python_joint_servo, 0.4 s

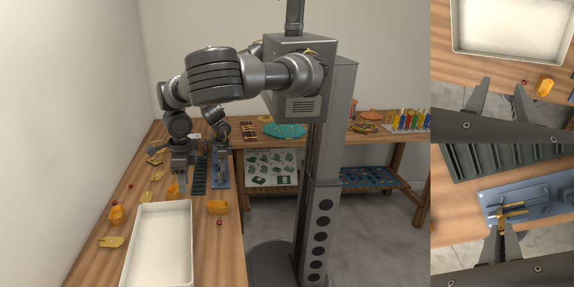R joints 76 2 -123 113 -64 -26 18, 319 -68 94, 0 0 -100, 1 -100 0, 9. L joints 107 50 -121 121 -69 1 -22, 441 340 284, 1 0 -100, 0 -100 0, 40. Torso joints 902. Base. Camera 318 1044 762, 3 -90 -43, -100 -1 -4
right.servo_j([1.325, 0.037, -2.148, 1.969, -1.112, -0.445, 0.320])
right.gripper.move(0.009)
left.servo_j([1.870, 0.865, -2.104, 2.110, -1.212, 0.009, -0.377])
left.gripper.move(0.040)
torso.move(0.902)
base.move(0.000, 0.000, 0.000)

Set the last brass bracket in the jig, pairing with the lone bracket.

right.servo_j([1.312, 0.041, -2.154, 1.950, -1.102, -0.460, 0.307])
right.gripper.move(0.000)
